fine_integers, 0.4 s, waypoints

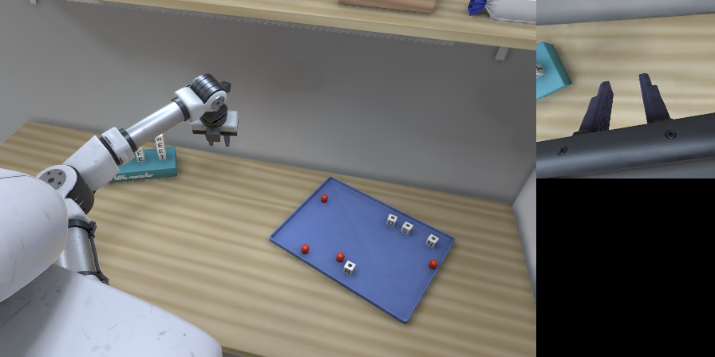R 893 153 159, 38 13 -91, 31 -95 -1, 32. Base. Camera 91 -289 867, 69 26 -68, 36 -93 2
89321,15287,15942,-29677,-4709,-6291,3229,0,0,0

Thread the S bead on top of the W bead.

89667,414,12857,-30389,-1957,-6472,3229,0,-2,0
